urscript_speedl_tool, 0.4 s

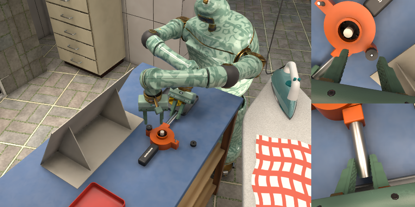R 86 883 938, -31 83 -47, -84 0 55, 24. L -9 814 832, 1 100 1, -100 1 -1, 50. Base. Camera 1722, 0 66 76, 100 0 0

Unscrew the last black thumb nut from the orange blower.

speedl(in_tool([0.000, 0.000, 0.000, 0.00, 0.00, 0.00]), a=5) # right
rq_move(255) # right
speedl(in_tool([-0.007, 0.031, -0.001, 0.00, -0.01, 0.35]), a=5) # left
rq_move(139) # left
set_base([0.000, 0.000, 0.000])
